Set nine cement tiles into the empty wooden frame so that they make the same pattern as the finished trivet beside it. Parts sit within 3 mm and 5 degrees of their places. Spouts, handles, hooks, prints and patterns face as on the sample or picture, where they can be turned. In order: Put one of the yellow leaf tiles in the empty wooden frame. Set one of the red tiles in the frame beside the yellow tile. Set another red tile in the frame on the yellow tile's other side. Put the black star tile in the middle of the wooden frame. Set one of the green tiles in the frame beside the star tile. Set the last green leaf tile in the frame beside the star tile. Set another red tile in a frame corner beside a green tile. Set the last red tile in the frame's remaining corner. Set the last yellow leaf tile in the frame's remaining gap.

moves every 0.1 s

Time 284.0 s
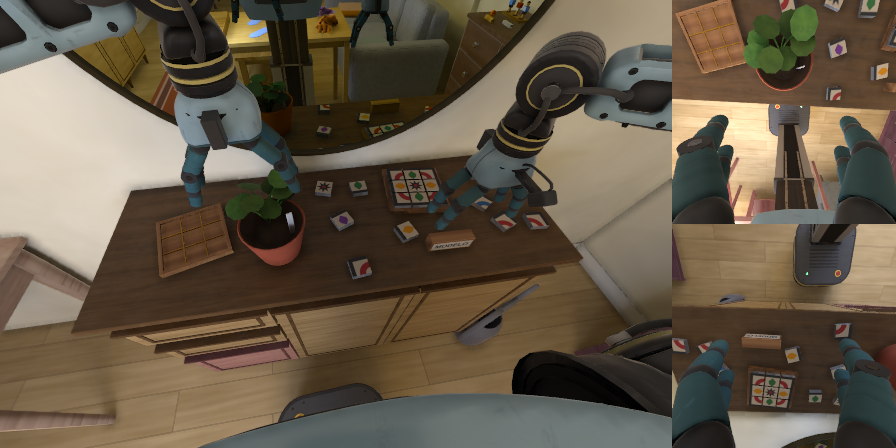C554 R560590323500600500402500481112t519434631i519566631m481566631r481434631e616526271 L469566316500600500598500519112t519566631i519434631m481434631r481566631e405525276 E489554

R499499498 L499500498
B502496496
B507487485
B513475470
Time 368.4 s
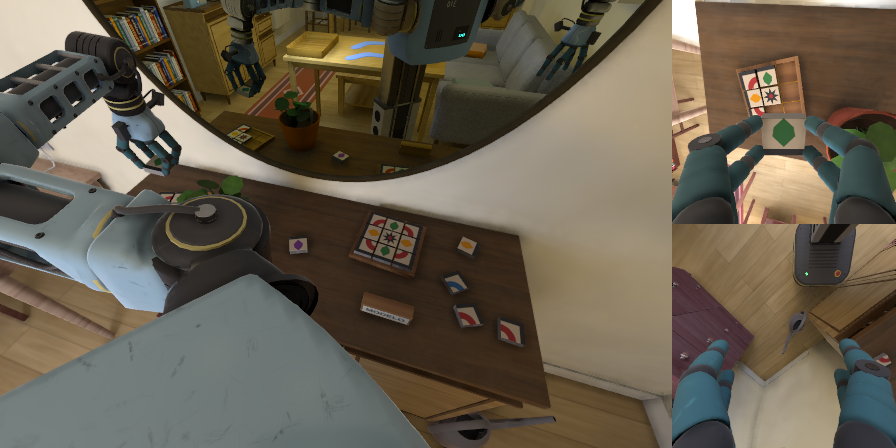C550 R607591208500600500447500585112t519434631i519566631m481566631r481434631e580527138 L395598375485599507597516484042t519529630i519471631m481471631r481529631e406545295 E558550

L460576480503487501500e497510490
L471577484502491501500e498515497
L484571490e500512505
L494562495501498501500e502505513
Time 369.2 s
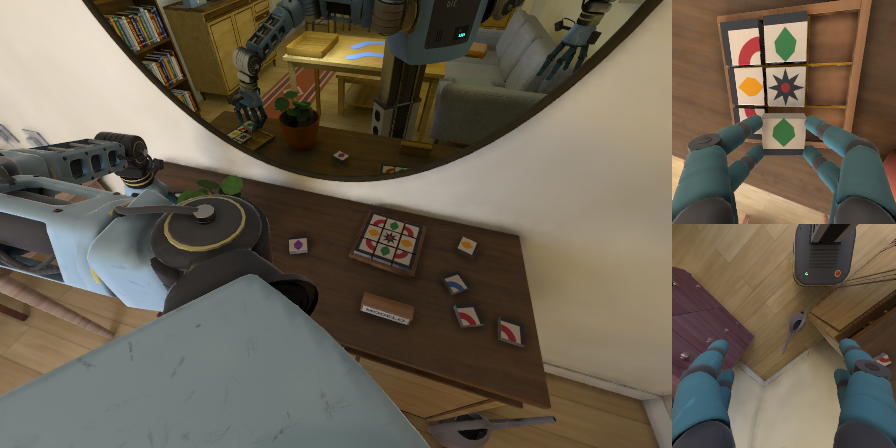C550 R607591208500600500447500585112t519434631i519566631m481566631r481434631e580527137 L382634369483598508598517497042t519529630i519471631m481471631r481529631e406549297 E558550

hold
hold
hold
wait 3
L502499498
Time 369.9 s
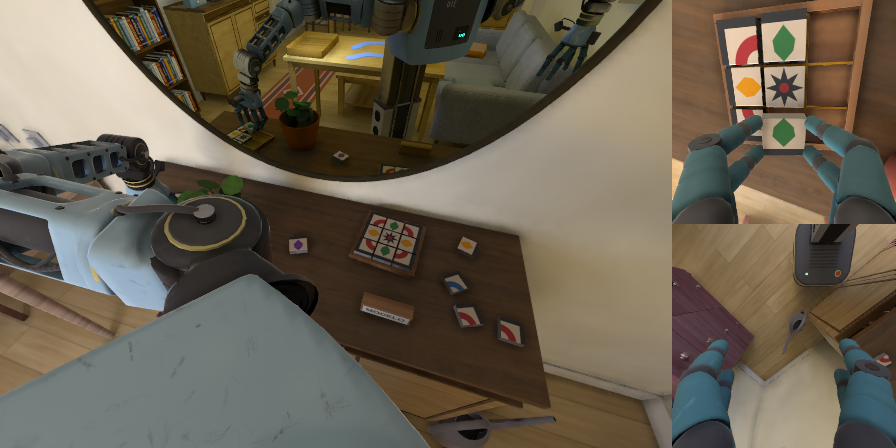C550 R607591208500600500447500585112t519434631i519566631m481566631r481434631e580527137 L383635369483598508598517496042t519529630i519471631m481471631r481529631e406549297 E558550

hold
hold
L501500499
hold
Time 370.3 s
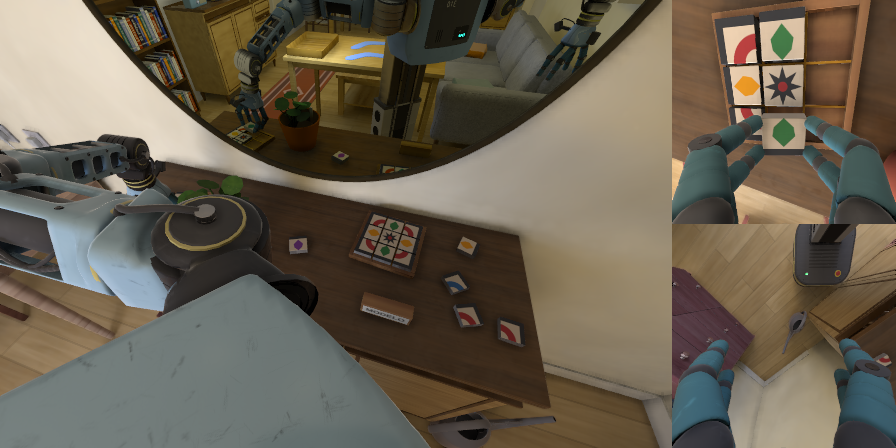C550 R607591208500600500447500585112t519434631i519566631m481566631r481434631e580527138 L383635369483598508598517497042t519529630i519471631m481471631r481529631e406548297 E558550

hold
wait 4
L499498501500498500500
L497499501501496500500e501496506
L497504501e502495507
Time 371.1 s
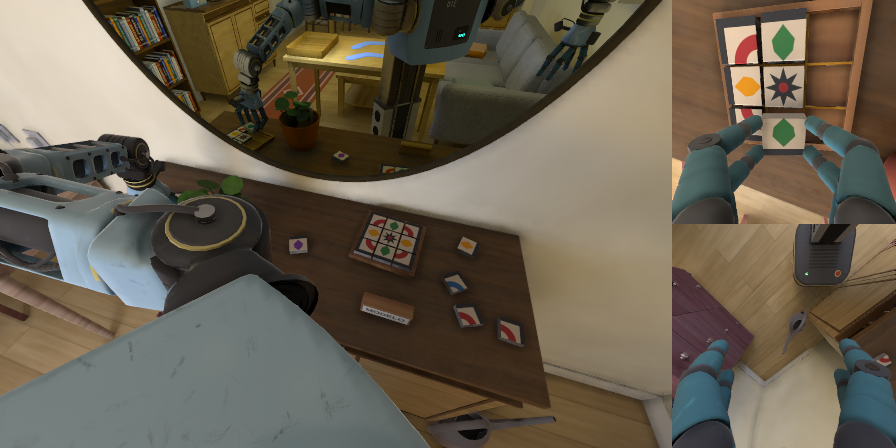C550 R607591208500600500447500585112t519434631i519566631m481566631r481434631e580527138 L383635369483598508599517498042t519529630i519471631m481471631r481529631e406548298 E558550

L499510500e502497509
L500512500500499500500
L500510500
L500507499
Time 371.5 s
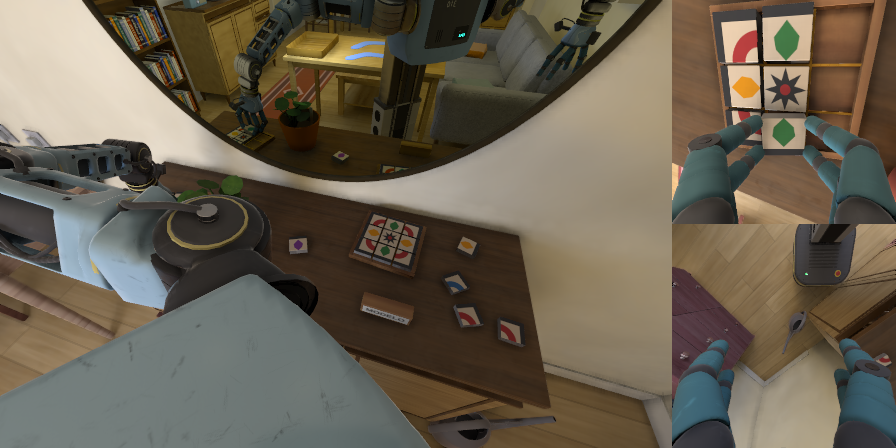C550 R607591208500600500447500585112t519434631i519566631m481566631r481434631e580527137 L382638370483598508599517500042t519529630i519471631m481471631r481529631e407548300 E558550

L501505499
L502502498
L502501497
L502500498498500500500
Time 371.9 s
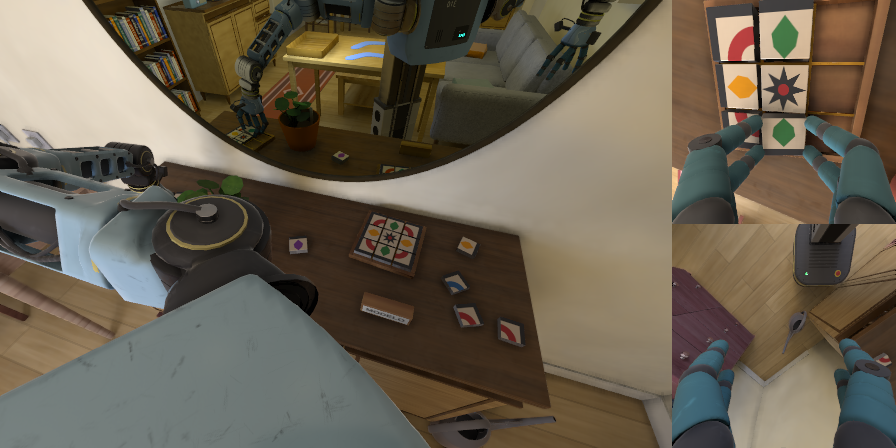C550 R607591208500600500447500585112t519434631i519566631m481566631r481434631e580527138 L383640369483598508599517500042t519529630i519471631m481471631r481529631e407548300 E558550

L502500499497500500500
L501500500497500500500
hold
hold
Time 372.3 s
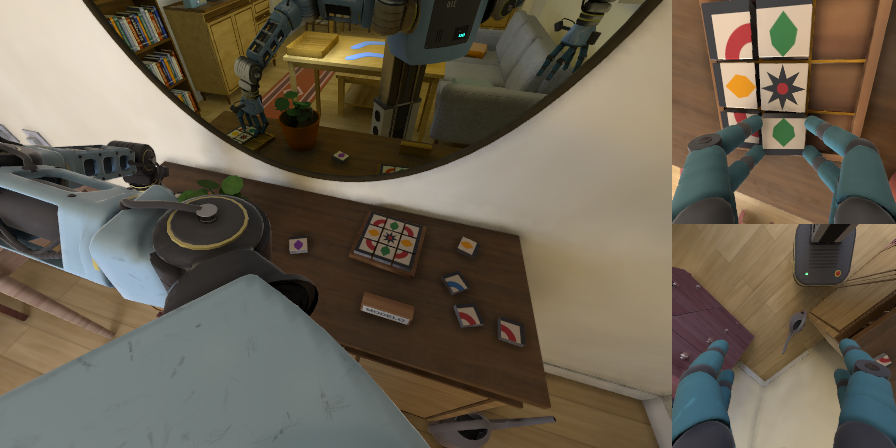C550 R607591208500600500447500585112t519434631i519566631m481566631r481434631e580527137 L383640369483598505599517500042t519529630i519471631m481471631r481529631e408548302 E558550

hold
Lt500493499i500514497m500513497r500488498
L501499499t500498499i500505499m500504499r500496499
Lt500501500i500499500m500499500r500501500
L501498499t500503500i500497500m500497500r500503500
Lt500504500i500496500m500496500r500504500
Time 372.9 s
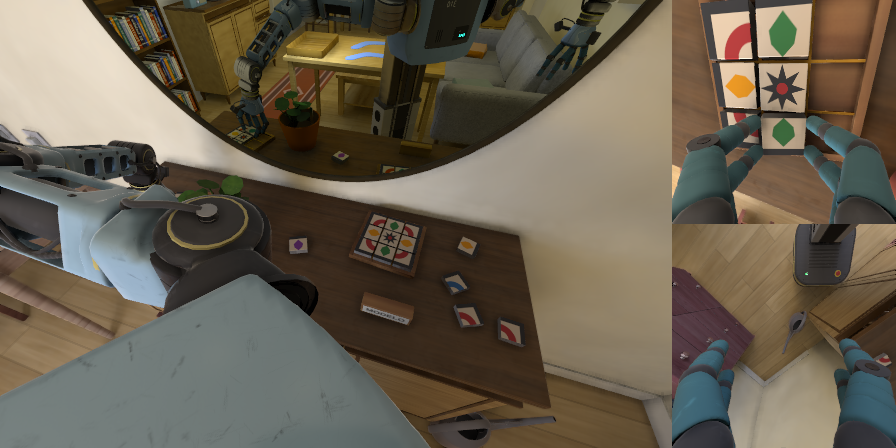C550 R607591208500600500447500585112t519434631i519566631m481566631r481434631e580527137 L383640369483598505599517500046t519531630i519469631m481469631r481531631e408548302 E558550

hold
Li500497500r500503500
hold
Lm500499500r500502500
hold
L500496499t500506500i500495500m500494500r500506500
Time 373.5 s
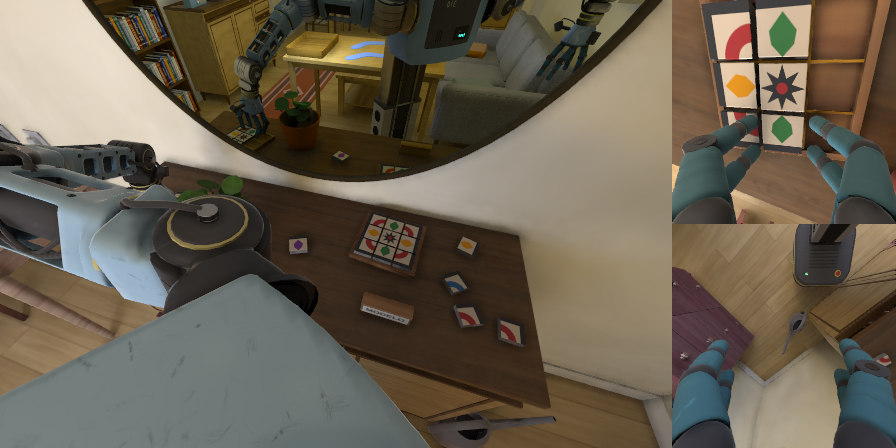C550 R607591208500600500447500585112t519434631i519566631m481566631r481434631e580527137 L383639369483598505599517500053t519534630i519465631m481466631r481534631e407548302 E558550

L500491499t500506501
L500480499499500498500
L500467499498500494500
L499450500498500491500t500501500e499488491
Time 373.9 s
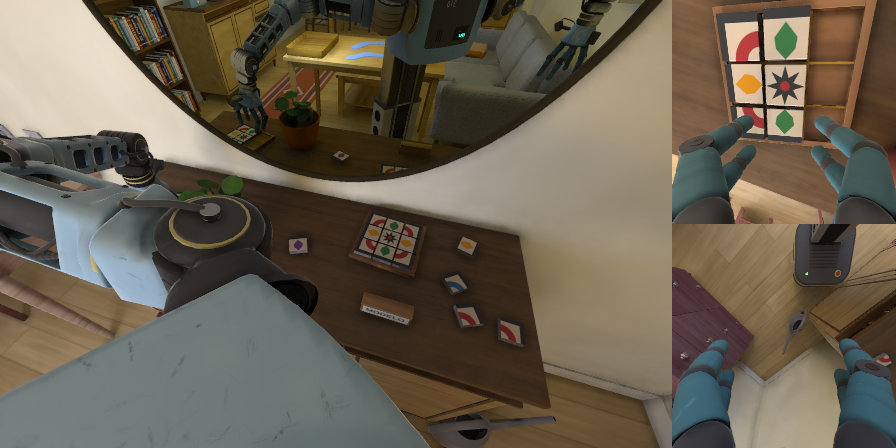C550 R607591208500600500447500585112t519434631i519566631m481566631r481434631e580527137 L383632369486599503599514500063t519540631i519461631m481460631r481539631e407546300 E558550

L499434500497500488500i500499500e500486491
L499421499497500488500e501482493
L501413499498500490500
L507412497
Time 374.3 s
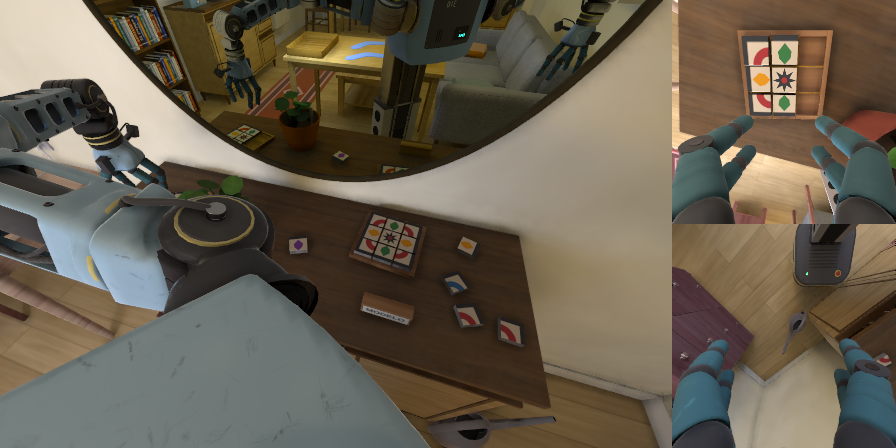C550 R607591208500600500447500585112t519434631i519566631m481566631r481434631e580527138 L383607369498600501600502500064t519540631i519460631m481460631r481540631e408540298 E558550

L518415496499501496500
L531429494499502498500e500491485
L539446492e492522487
L541461490e489538490
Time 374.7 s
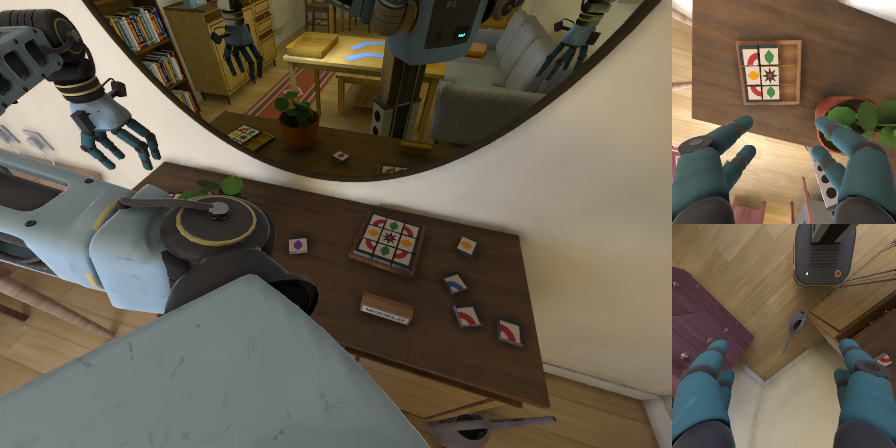C550 R607591208500600500447500585112t519434631i519566631m481566631r481434631e580527138 L393585368500600500600500497064t519540631i519460631m481460631r481540631e408535293 E558550

L544471488500501500500e491539492
L554480486500502500500e494535495
L566487484500503500500e497530499
L573493482499503500500e498525500
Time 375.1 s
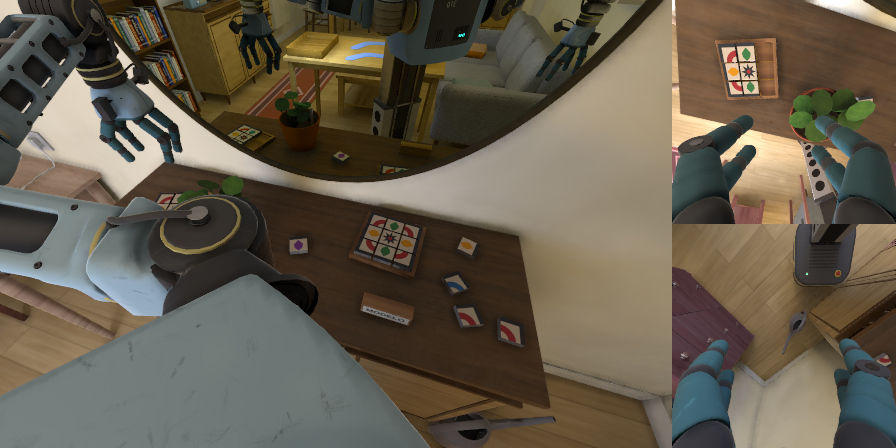C550 R607591208500600500447500585112t519434631i519566631m481566631r481434631e581526138 L411579363500600501600500495064t519540631i519460631m481460631r481540631e406547291 E558550

L576497481499503500500
L577498480499503499500
L577500479499504499500
L576500479499504498500
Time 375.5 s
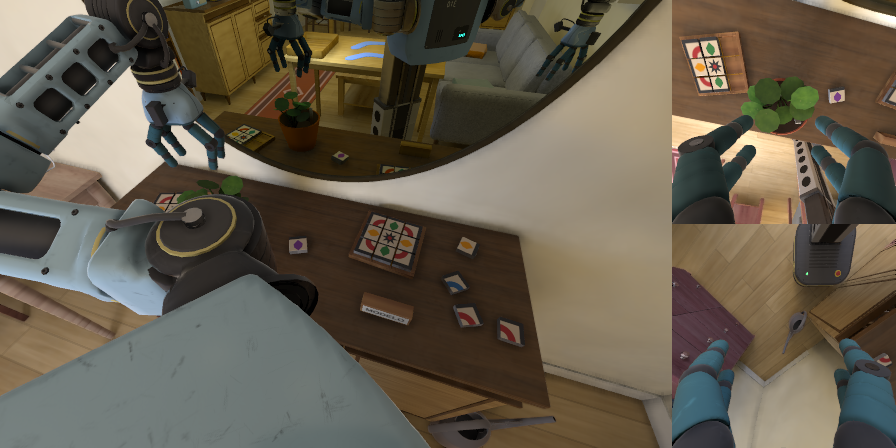C550 R607591208500600500447500585112t519434631i519566631m481566631r481434631e580527138 L435578357499600501600501491064t519540631i519460631m481460631r481540631e405551292 E558550

L576500478499504498500e504499522
L576500478499503498500e505497527
L576501477500503499500e508491532
L576501476500503499500e512479535
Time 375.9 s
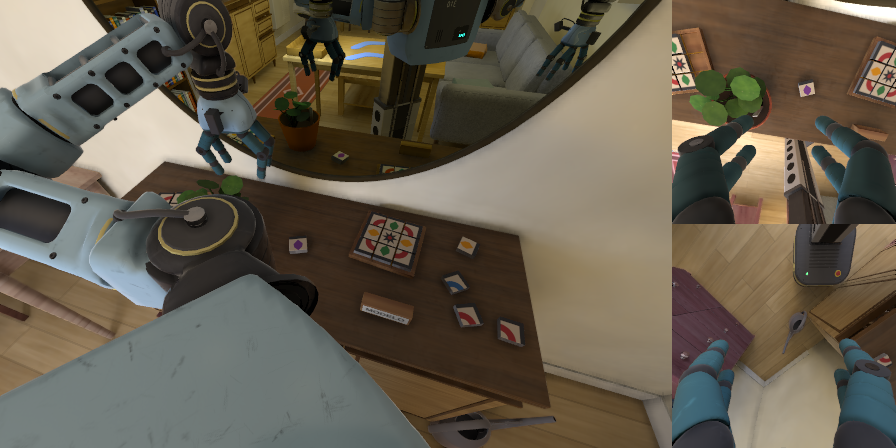C550 R607591208500600500447500585112t519434631i519566631m481566631r481434631e580527138 L460578350499600501599501487064t519540631i519460631m481460631r481540631e407549300 E558550

L576501475500504499500e517474540
L576500474499504498500e523471545
L576501474499504498500e531479554
L575501473499503498500
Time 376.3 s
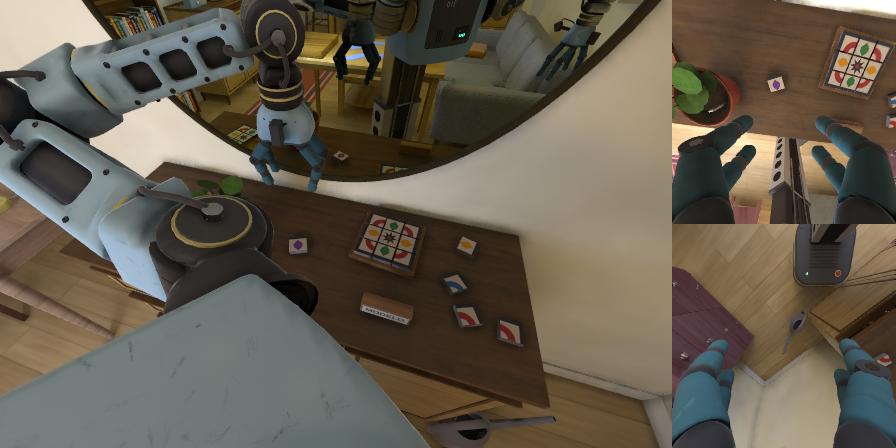C550 R607591208500600500447500585112t519434631i519566631m481566631r481434631e580527138 L484578343498600501598502483064t519540631i519460631m481460631r481540631e413540314 E558550

L575501473499503498500
L574501473499503498500
L575501472499504498500
L575501471499504498500e598550565
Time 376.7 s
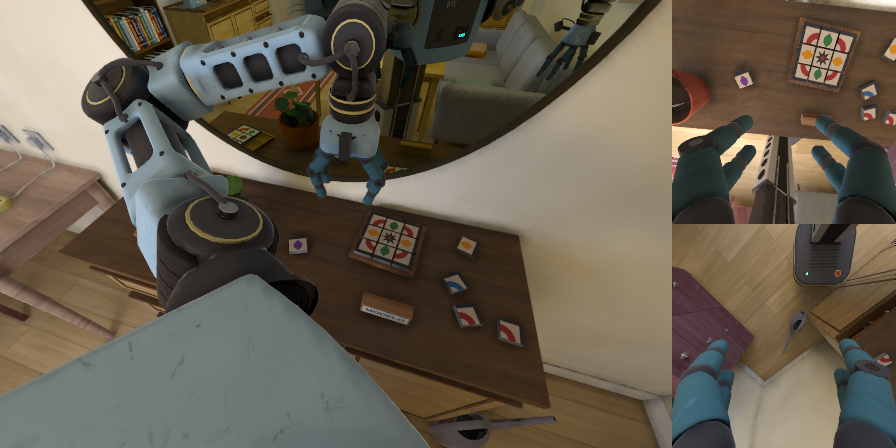C550 R607591208500600500447500585112t519434631i519566631m481566631r481434631e580527137 L508578334499600501598501479064t519540631i519460631m481460631r481540631e433545338 E558550

L575500470499503498500e603545549
L574500469499503498500e599525530
L573499468500503499500e589503517
Re500500500 L572498467501504499500e581485506
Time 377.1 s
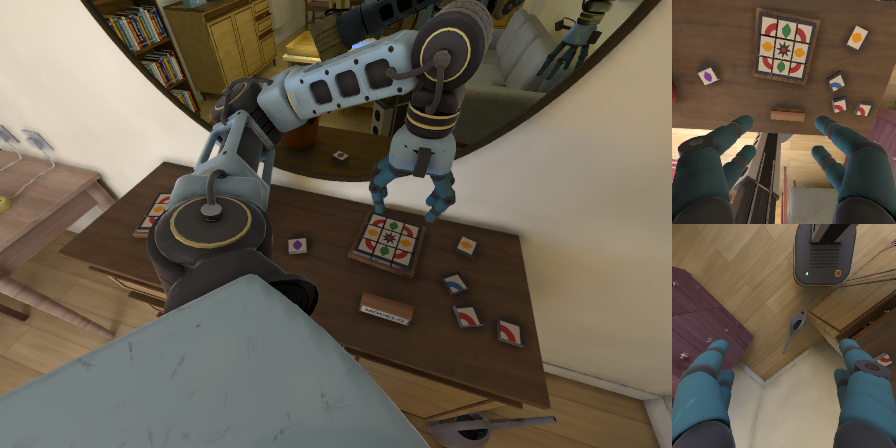C550 R607591208500600500447500585112t519434631i519566631m481566631r481434631e579527137 L532578325499600499597500475064t519540631i519460631m481460631r481540631e465556351 E558550

Re500498501 L571500467501504499500e574473498
L571503468501504499500e567466491
L571511469501503499500e565471485
L570523470501503498500
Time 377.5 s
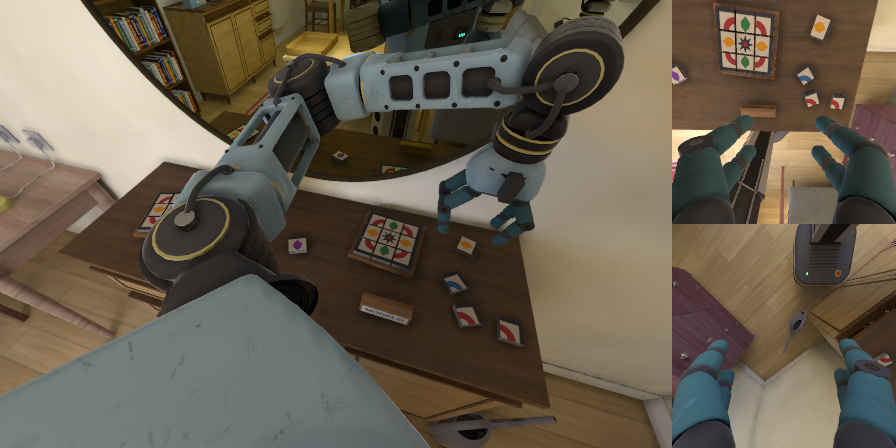C550 R607591208500600500447500585112t519434631i519566631m481566631r481434631e579526137 L556580314498600500596502471064t519540631i519460631m481460631r481540631e489547350 E558550

L569537470500503498500
L565550470500503498500
L561560471500503498500
L557567473500503498500
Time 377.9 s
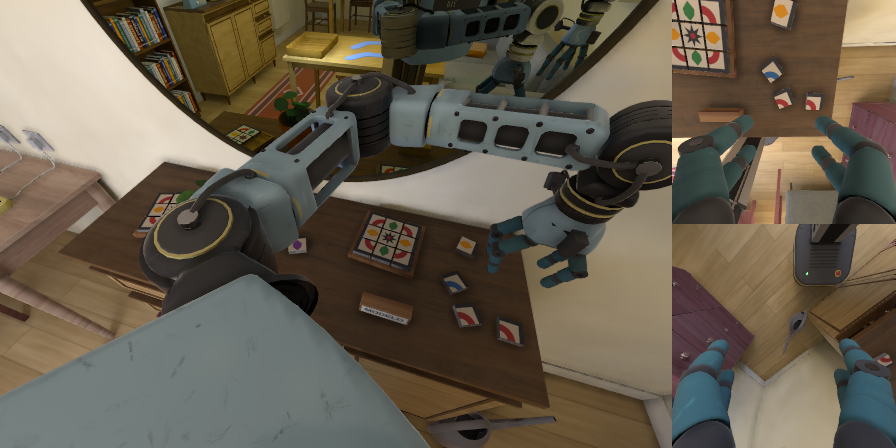C550 R607591208500600500447500585112t519434631i519566631m481566631r481434631e579526137 L577596305498600500595502468064t519540631i519460631m481460631r481540631e509549341 E558550

L552572475500503498500
L545576478
L535576483500502497500
L523569489
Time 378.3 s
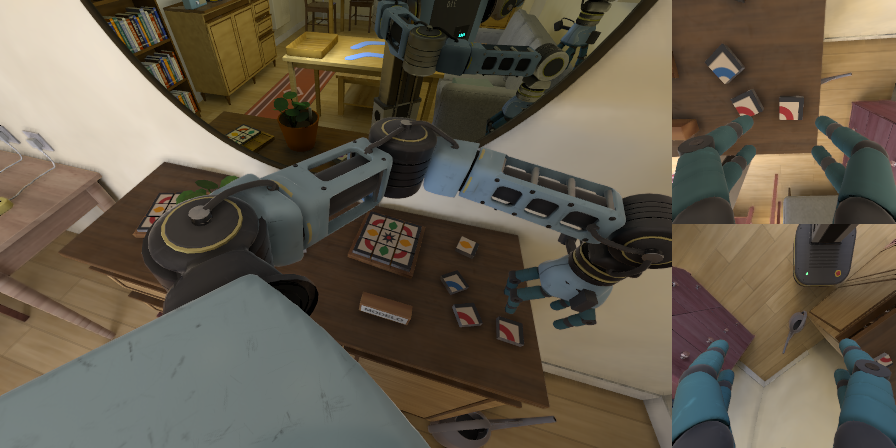C550 R607591208500600500447500585112t519434631i519566631m481566631r481434631e579526137 L592620298498600500594502465064t519540631i519460631m481460631r481540631e522559330 E558550

L512556495
L504535499
hold
hold
